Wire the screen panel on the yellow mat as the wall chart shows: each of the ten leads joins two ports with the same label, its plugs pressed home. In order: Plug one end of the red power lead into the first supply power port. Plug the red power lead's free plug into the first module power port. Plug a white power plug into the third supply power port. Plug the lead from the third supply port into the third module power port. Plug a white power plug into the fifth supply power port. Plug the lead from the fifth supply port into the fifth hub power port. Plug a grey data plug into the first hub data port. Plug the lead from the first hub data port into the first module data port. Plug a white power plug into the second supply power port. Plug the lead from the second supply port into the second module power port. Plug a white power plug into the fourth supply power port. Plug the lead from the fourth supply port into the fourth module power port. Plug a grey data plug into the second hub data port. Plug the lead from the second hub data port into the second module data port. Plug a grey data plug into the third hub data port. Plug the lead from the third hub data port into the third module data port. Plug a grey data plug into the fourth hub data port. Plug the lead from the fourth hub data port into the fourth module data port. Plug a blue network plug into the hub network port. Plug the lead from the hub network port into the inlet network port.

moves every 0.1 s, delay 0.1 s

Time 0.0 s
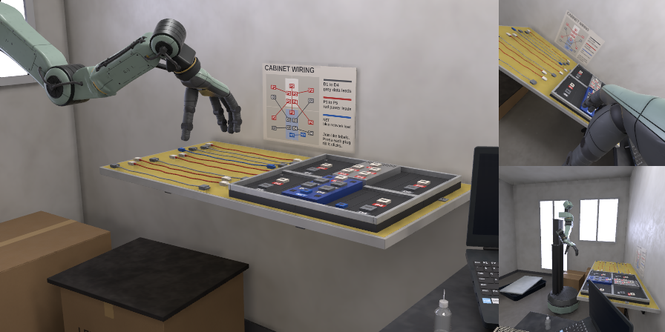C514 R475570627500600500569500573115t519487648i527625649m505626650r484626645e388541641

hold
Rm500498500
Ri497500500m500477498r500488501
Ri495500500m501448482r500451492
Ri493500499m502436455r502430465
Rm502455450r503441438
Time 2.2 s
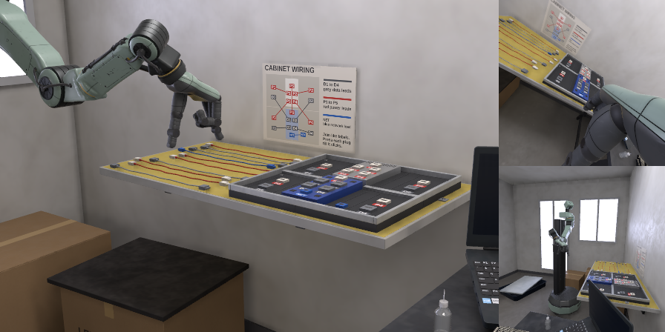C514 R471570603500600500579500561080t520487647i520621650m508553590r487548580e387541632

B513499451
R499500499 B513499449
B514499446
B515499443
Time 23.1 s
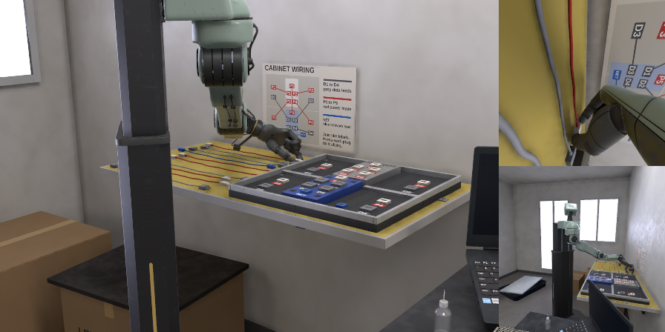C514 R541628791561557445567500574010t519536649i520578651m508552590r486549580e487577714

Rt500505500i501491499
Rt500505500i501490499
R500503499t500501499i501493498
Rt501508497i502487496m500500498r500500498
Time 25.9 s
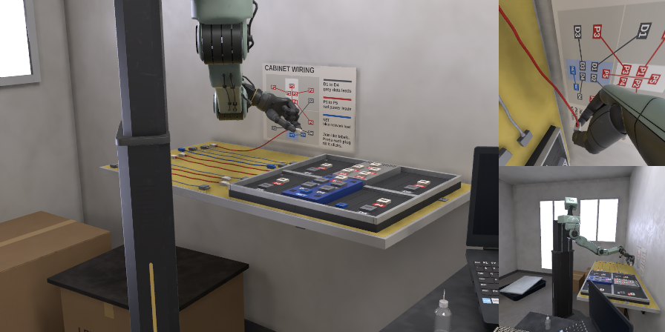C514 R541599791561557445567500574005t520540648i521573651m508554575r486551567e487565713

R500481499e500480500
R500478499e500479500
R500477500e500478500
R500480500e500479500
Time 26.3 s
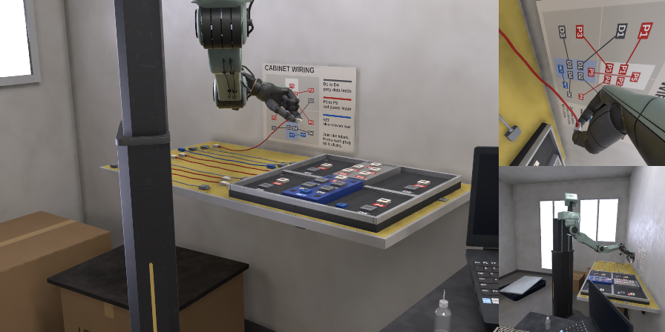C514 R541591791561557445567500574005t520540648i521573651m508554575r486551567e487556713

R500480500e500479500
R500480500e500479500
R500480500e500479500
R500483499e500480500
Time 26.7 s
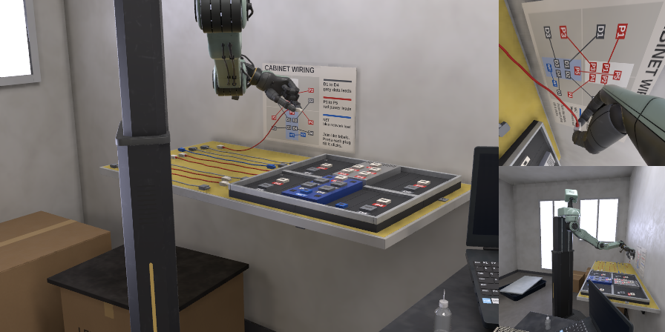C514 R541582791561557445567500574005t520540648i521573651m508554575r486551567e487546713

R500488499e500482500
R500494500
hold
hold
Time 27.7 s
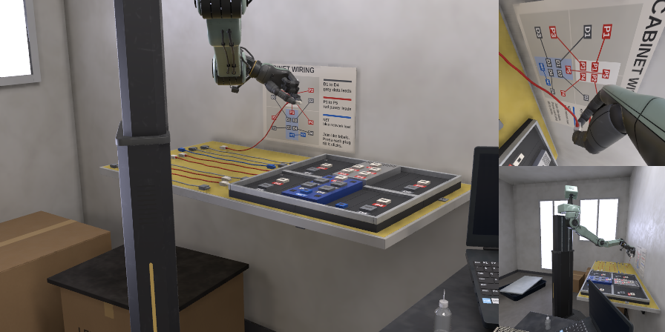C514 R541575791561557445567500574005t520540648i521573651m508554575r486551567e487539713

R511502488501501500500
R519504480504503500500t502511497i502489497
R525505474508505500500t502510498i502490498
R527507472511508501500t502511497i502489497
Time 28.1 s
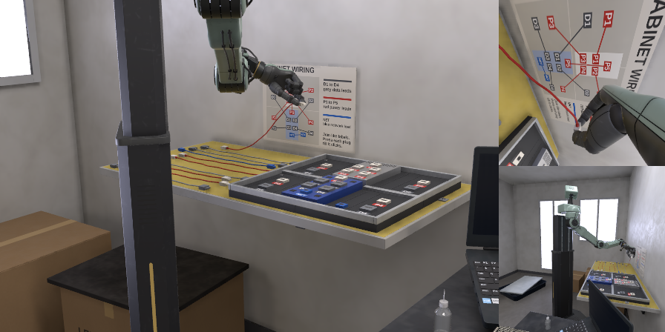C514 R544576788560558445568499574005t520540648i521573651m508554575r486551567e490546708

R527506473513510501500t502512497i502487496
R525506474514511500500t502514496i502485495
R524506473514511500500t502516495i502484494
R525506473514511500500t502518495i502482494
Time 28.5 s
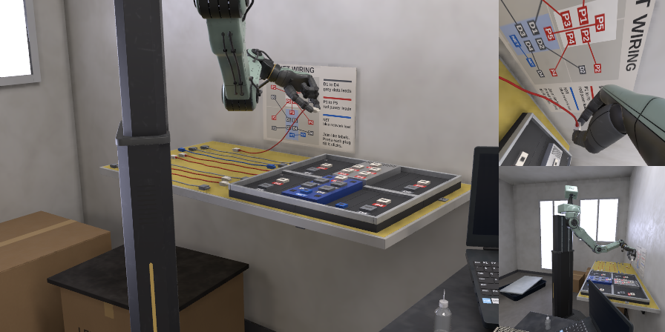C514 R556580775551570451578486561004t520540649i522572651m508554575r486551567e496558698

R525506474514511500500t502512497i502488497
R524506474514510500500t501511497i501490497
R524506474514510501500t501509497
R524506473514511501500t501510497
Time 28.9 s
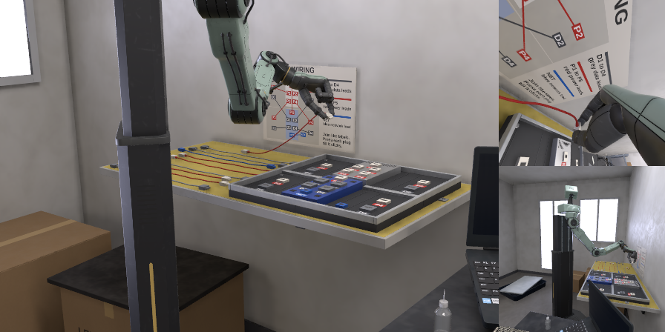C514 R567583764543581460586475544004t520540649i521573651m508554575r486551567e500566689

R524507473514511500500t501509497
R524507473514510500500
R525506473515510501500
R525506473514511500500t501510498
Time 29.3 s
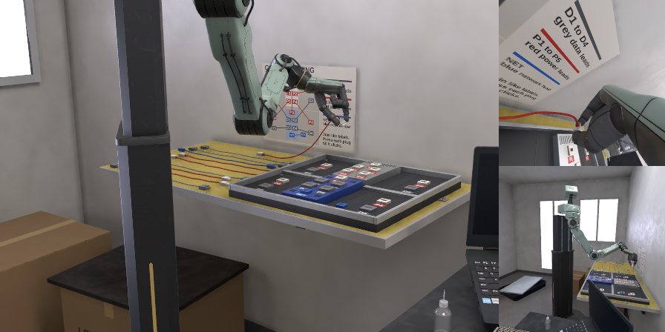C514 R577587752537589473592469523005t520539648i521572651m508554575r486551567e505572679

R524507473514511500500
R523508473514510500500
R522508473514510500500
R522507472514511501500
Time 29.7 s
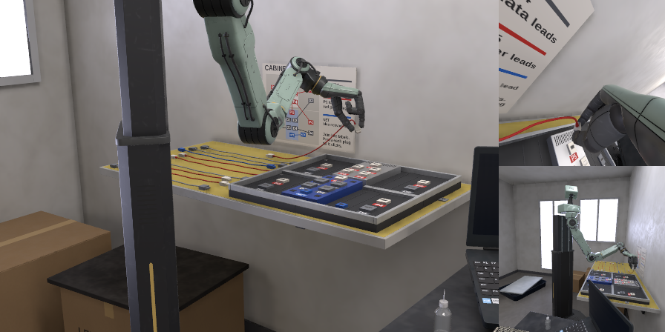C514 R588590741533594488594467500005t520539649i521572651m508554575r486551567e508577670

R522508472515511501500
R522508472515510500500
R521508471514510500500
R519509470514510500500
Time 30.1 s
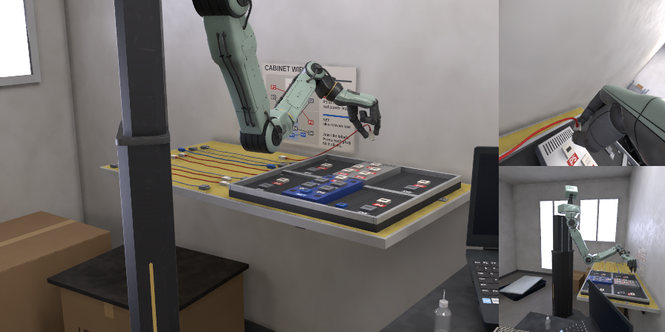C514 R597593731531595503594471480005t520539649i521572651m508554575r486551567e510580661

R517510470514510500500
R509510469515511501500
R499510471515511501500
R484508483514510500500
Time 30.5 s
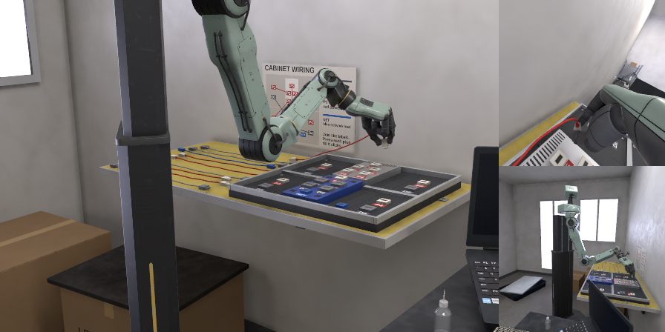C514 R605598717531592522588480458005t520539649i521572651m508554575r486551567e508584651

R471504496514510500500
R463503505514511501500t502513496i502489497
R462506508513510501500t502514495i502487496
R468514509510507501500t502516495i503485495
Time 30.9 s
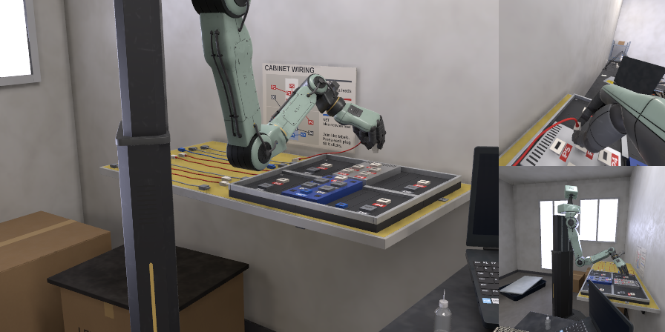C514 R594600714536586537580492441005t520539649i521572651m508554575r486551567e501587643

R476520509506504501500t502517495i503483495
R487520507503502501500t502518494i503481494
R497516505t501513496i501487496
R501510503t501509498i501490497
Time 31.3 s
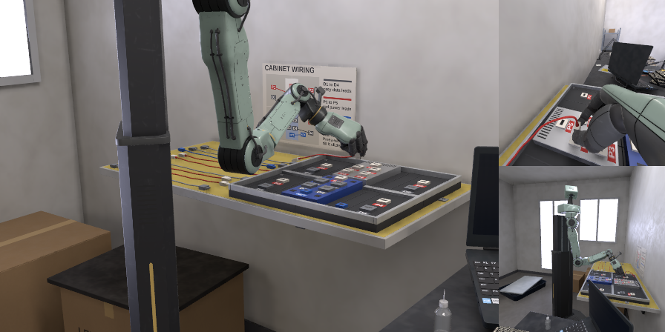C514 R584607717538582543575499434004t520541648i522573651m508554575r486551567e496588639

R501505501
hold
hold
hold
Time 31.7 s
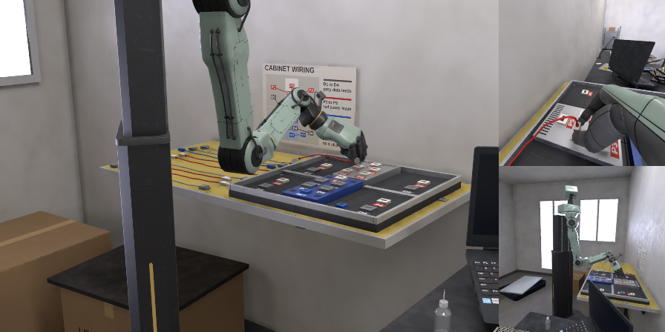C514 R584610718538582543575500434005t520540649i521573651m508554575r486551567e496588639

hold
hold
hold
hold
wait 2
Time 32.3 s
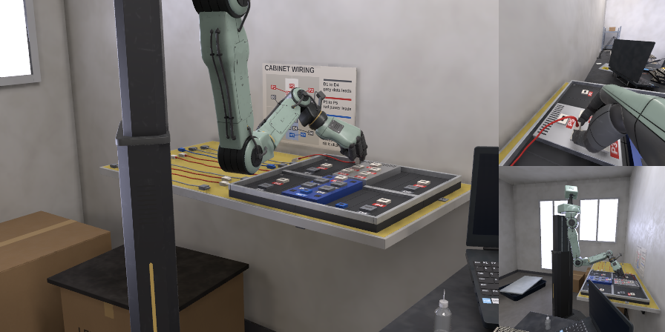C514 R584610718538582543575500434005t520540649i521573651m508554575r486551567e496588639

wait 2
R500500500501502500500
R501501500502503501500
R501502500502504501500
R501503500501504501500
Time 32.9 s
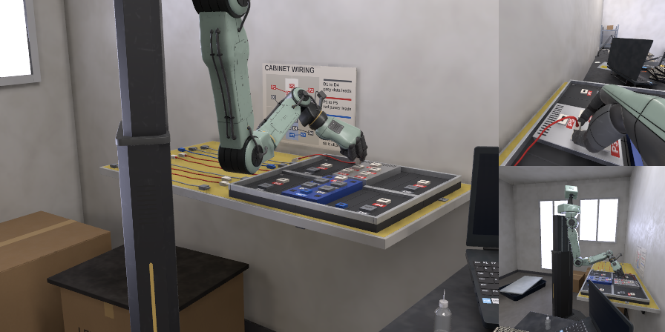C514 R584610718538581543573502432005t520540649i521573651m508554575r486551567e496588640

R500502500
R500501500500501500500
R500502500
R500503500
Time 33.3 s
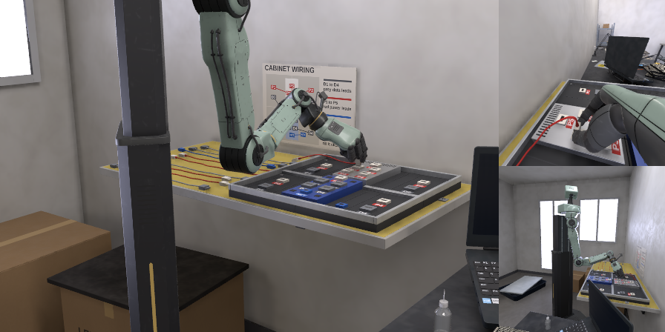C514 R584611718539581543571503430005t520540649i521573651m508554575r486551567e496588641

R500503500
R500503500
R500503500
Rt502512497i502489497
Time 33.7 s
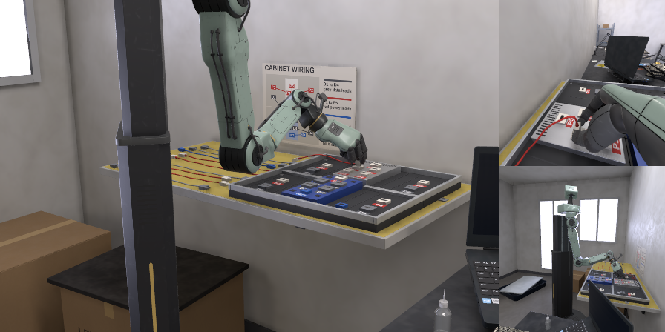C514 R584612718540581543571502430005t520540649i521573651m508554575r486551567e496588640

Rt502514496i502487496
Rt502516495i502485495
Rt501517494i502483494
Rt502519494i503481494
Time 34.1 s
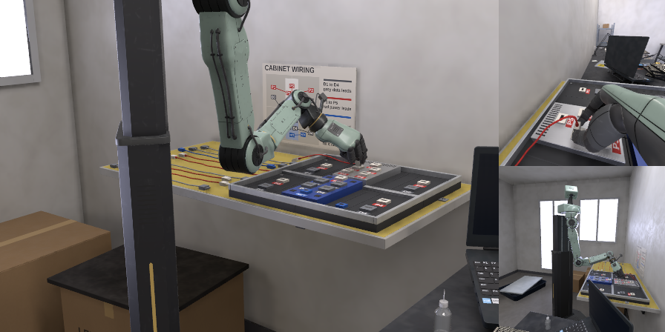C514 R584612718540581543571502430004t521540649i521573651m508554575r486551567e496588640

hold
hold
Rt503529489i505470488m500500501r500500501
Rt505539482i507460480
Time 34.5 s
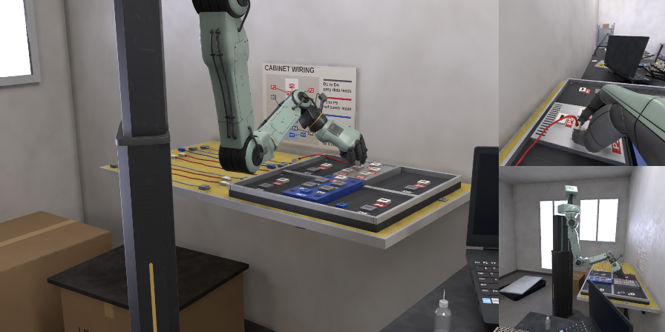C514 R584612718540581543571502430003t521541648i522573651m508554575r486551567e496588640

R500502500501500499500t505540480i509459479
R499503500501500497500t505540480i509458479r500500499
R500505501
R501507501
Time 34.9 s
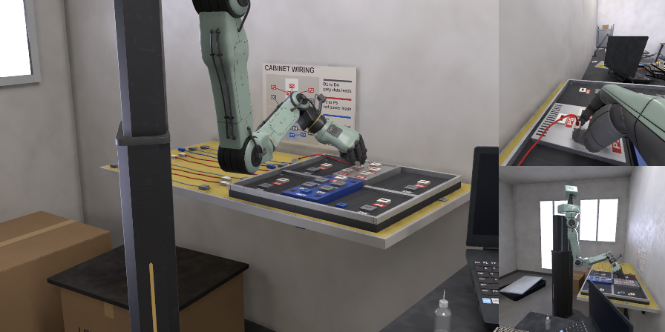C514 R584612718542580544571501430002t521542648i521573651m508554576r486551568e496588639

R501509501
R501510501
R501510501
hold
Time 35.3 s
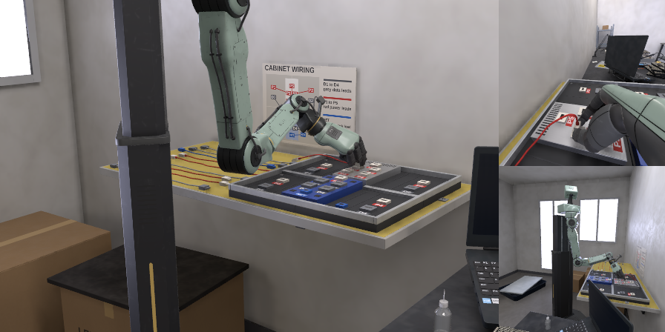C514 R584614718542579544571501430002t521543648i521573651m508554576r486551567e495588639

hold
R501507501
R501505501t504539481i509457478m500500499
R501503500
R500502500
R500502500
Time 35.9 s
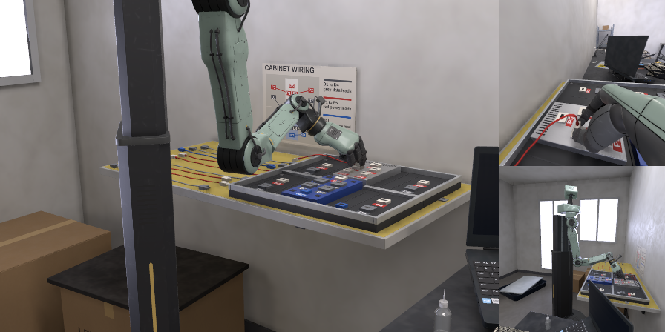C514 R584613718542580544571501430002t521542648i521573651m508554576r486551567e495588639

R500501500
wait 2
Rt501521493i504477492
R500500500t501500500i500499500
Rt500499500i500501500
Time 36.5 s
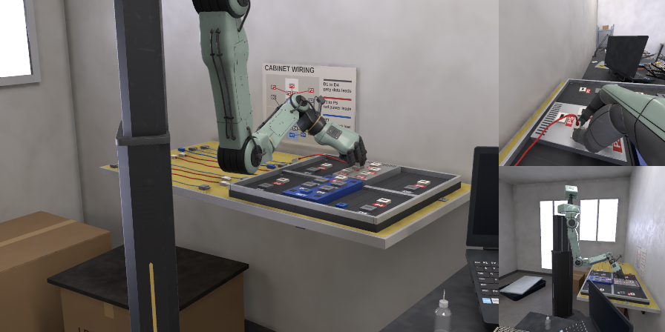C514 R584613718542580543571501430002t521542648i521573651m508554575r486551567e495588639

R500500500
R499499499t500500499i500500499
Ri500500499
Rt500496499i499504499m500500501r500500501
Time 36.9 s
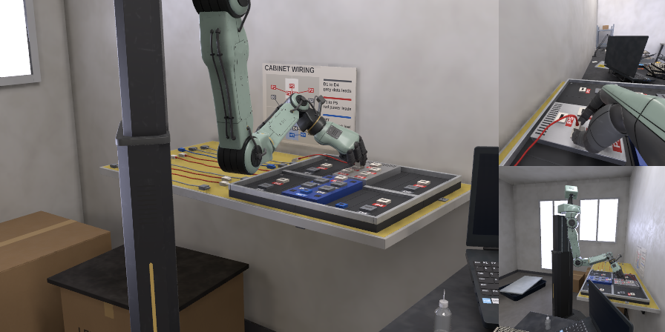C514 R584613718542580543571501430006t521539648i521575651m508554575r486551567e495588639

Rt499492500i499507499m500500502r500498506
Rt499493501i499505500m500498508r500497508
Rt499497501i500501500m500499505r500497508
R500499500t500499501i500499500m500499508r500499506
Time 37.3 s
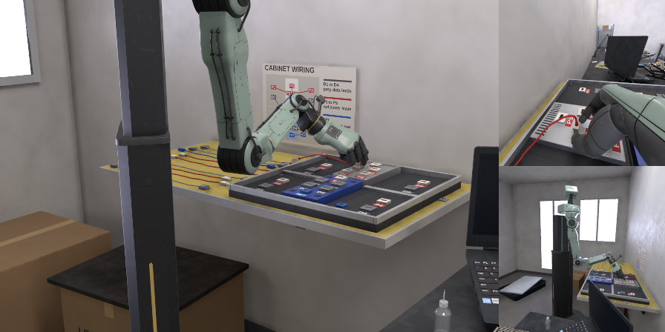C514 R584613718542580543571501430015t520533648i520581650m508553578r487549573e495588639

R497494497m499500506r500500504
R494487494m499500506
R492479492500499500500
R491472494500498500500m500500502r500500501
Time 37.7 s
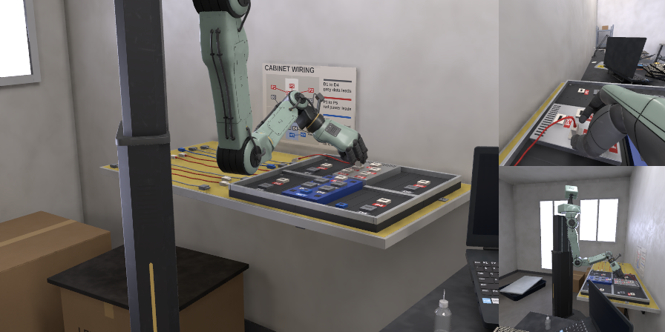C514 R583610717542580543571501430015t520532649i520581650m508552587r486548579e495589638

R490473508500492500500m500500502
R490479522499485499500
R492486527499482499500
R493492527500481500500
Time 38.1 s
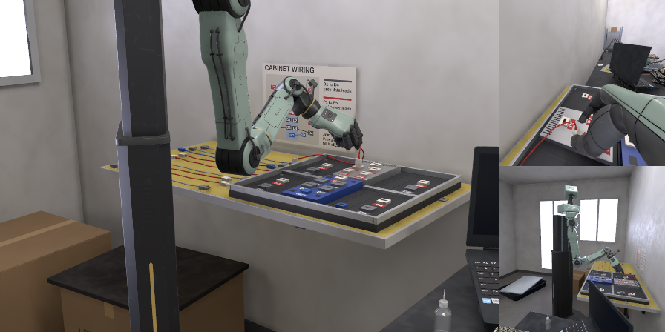C514 R578599720536580548579500439015t520532649i520581650m508552589r486548580e494589638

R493495526500481500500
R492496525500481500500
R492497526500481500500
R493498526500481500500
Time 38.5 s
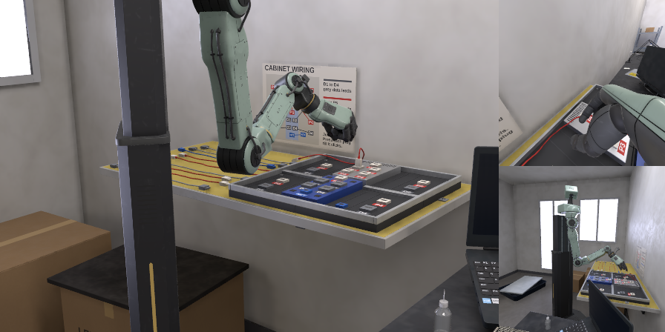C514 R574596732521581555593500464015t520532649i520581650m508552590r486548580e495588639

R493499526500481500500
R492499527500481500500
R492500527499481500500
R493500527500481500500
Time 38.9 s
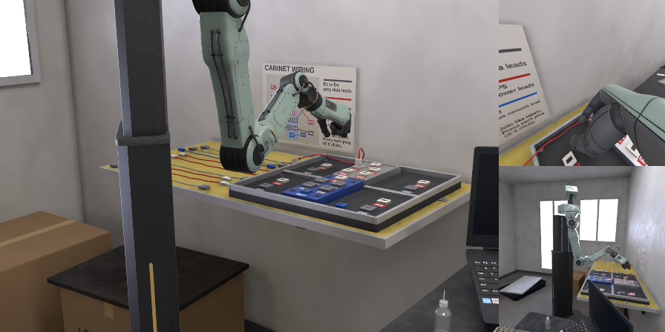C514 R569596744505581558600500492015t520532649i520581650m508552590r486548580e497588642

R493500527500481500500
R493501527500481500500
R493502527500481500500
R493503527499481500500
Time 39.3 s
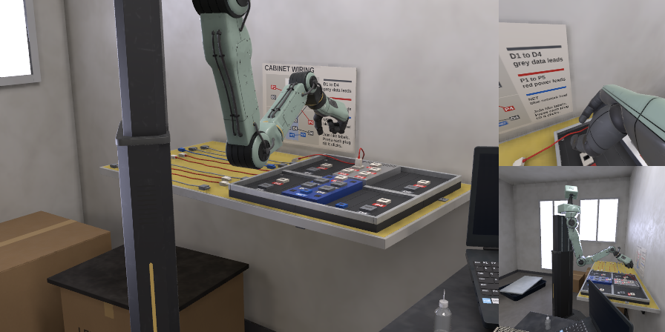C514 R565596756488582556598499521015t520532649i520581650m508552590r486548580e501586647

R493503527500481500500
R493504527500481501500
R493506527500481501500
R493509526500482500500
